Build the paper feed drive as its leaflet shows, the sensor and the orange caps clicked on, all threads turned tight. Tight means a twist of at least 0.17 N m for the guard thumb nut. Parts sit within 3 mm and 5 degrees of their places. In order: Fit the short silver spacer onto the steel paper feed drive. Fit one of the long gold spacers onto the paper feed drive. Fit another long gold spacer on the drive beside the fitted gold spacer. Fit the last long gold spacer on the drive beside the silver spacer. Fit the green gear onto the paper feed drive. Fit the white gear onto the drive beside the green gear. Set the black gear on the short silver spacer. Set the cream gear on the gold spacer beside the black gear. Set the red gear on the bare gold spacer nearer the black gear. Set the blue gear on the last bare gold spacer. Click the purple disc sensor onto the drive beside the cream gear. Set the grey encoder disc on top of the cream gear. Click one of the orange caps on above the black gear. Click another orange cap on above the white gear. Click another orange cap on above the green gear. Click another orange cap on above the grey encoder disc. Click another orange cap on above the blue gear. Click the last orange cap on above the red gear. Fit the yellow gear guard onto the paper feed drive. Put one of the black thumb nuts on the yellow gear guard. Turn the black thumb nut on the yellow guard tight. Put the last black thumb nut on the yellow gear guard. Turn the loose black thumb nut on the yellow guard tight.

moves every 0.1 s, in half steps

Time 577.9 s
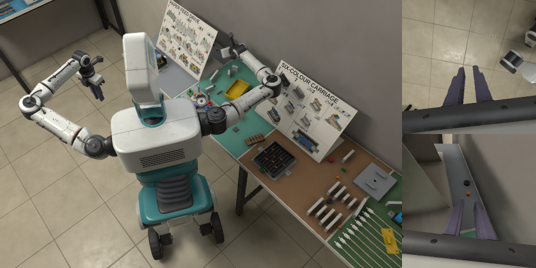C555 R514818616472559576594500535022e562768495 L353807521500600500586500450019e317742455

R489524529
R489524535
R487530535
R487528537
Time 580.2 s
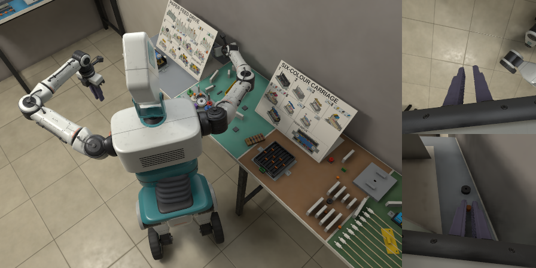C555 R505836639472558576594500535011e535780515 L353807521500600500586500450019e317742455

R504492491
R508484480
R512474467
R514470458
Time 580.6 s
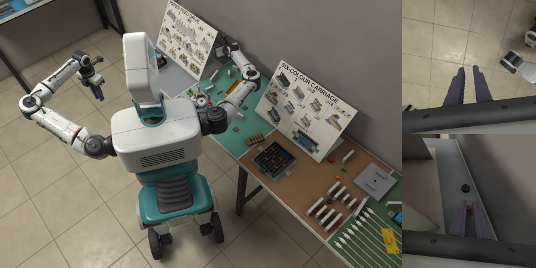C555 R507833635472558577594499534011e542777512 L353807521500600500586500450019e317742455

R515468454
R513468454
R514468456
R514466456
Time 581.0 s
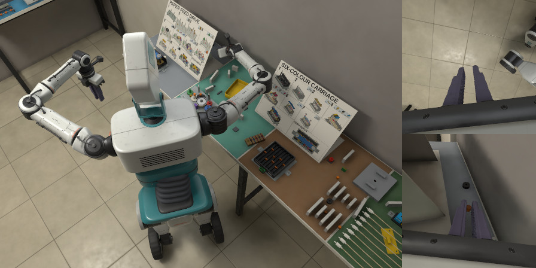C555 R511825624472558577594499534011e553771504 L353807521500600500586500450019e317742455

R514468456
R514466458
R513460465
R508452470
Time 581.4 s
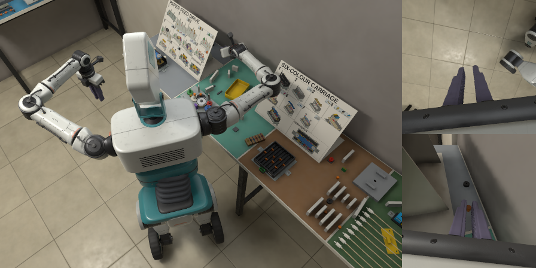C555 R514816616472558577594500534011e561768496 L353807521500600500586500450019e317742455

R498452470
R486460462498502500500
R474474442498512500500
R468486423500524500500
